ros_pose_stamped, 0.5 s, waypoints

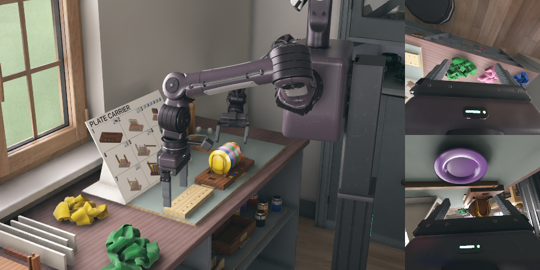R 431 -401 77, -9 76 -65, -100 -7 5, 110. L 332 505 286, 0 0 -100, 0 100 0, 110. Base. Camera -159 1765 973, 29 -88 -36, -95 -32 0
right_pose: {position: {x: 0.4307, y: -0.4008, z: 0.0768}, orientation: {x: -0.656, y: 0.628, z: 0.323, w: 0.268}}
right_gripper: {position: 0.1098}
left_pose: {position: {x: 0.3319, y: 0.5055, z: 0.2856}, orientation: {x: 0.001, y: -1.000, z: 0.001, w: 0.001}}
left_gripper: {position: 0.1100}
base: {forward: 0.0000, left: 0.0000, turn_left: 0.000}

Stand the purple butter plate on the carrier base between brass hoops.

right_pose: {position: {x: 0.4440, y: -0.4378, z: 0.0483}, orientation: {x: -0.700, y: 0.602, z: 0.290, w: 0.251}}
left_pose: {position: {x: 0.3315, y: 0.5055, z: 0.2858}, orientation: {x: 0.001, y: -1.000, z: 0.001, w: 0.001}}
base: {forward: -0.0001, left: 0.0000, turn_left: 0.000}
